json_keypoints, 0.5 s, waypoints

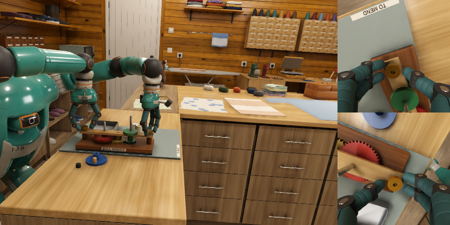R 399 45 968, 0 0 -100, -71 -70 0, 30, tips 0 -24 146, 12 23 147, -12 23 146. L 632 129 968, 0 0 -100, -3 -100 0, 29, tips 0 24 145, 12 -23 147, -12 -23 146. Base. Camera 998 -664 1298, -33 90 -28, 93 36 6
{"right": {"points": [399.6, 45.3, 1088.3, 416.8, 62.5, 968.2, 381.5, 27.8, 968.4], "thumb": [0.0, -23.8, 145.7], "index": [11.5, 22.9, 146.7], "middle": [-11.5, 22.8, 146.5]}, "left": {"points": [632.0, 128.5, 1087.7, 631.1, 103.8, 967.7, 632.5, 153.2, 967.7], "thumb": [0.0, 23.7, 145.2], "index": [11.5, -22.6, 146.7], "middle": [-11.5, -23.0, 146.3]}, "base": [0.0, 0.0, 0.000]}

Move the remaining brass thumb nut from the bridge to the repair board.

{"right": {"points": [400.3, 44.0, 1088.9, 423.3, 34.4, 968.9, 376.7, 52.2, 968.9], "thumb": [0.0, -24.1, 144.9], "index": [11.5, 23.4, 146.6], "middle": [-11.5, 22.0, 146.4]}, "left": {"points": [630.3, 129.7, 1087.6, 607.9, 120.0, 967.6, 653.4, 139.1, 967.7], "thumb": [0.0, 23.2, 145.2], "index": [11.5, -22.7, 146.7], "middle": [-11.5, -22.2, 146.3]}, "base": [0.1, -0.2, 0.000]}
